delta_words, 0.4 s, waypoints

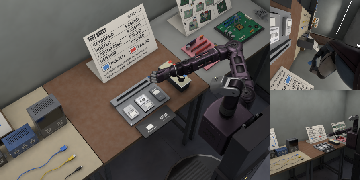R 50 1462 1100, -82 40 40, -51 -22 -83, 0, tips 14 33 90, 16 41 91, 5 38 53, -8 36 47, -18 35 43. Base. Camera 2430, -2 82 57, 100 2 0

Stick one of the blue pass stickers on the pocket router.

R left 24 down 23 near 50 tipnear 21 cw 5 tipright 27t501507495i502493495m500500500r500500500l501499501 B500500500
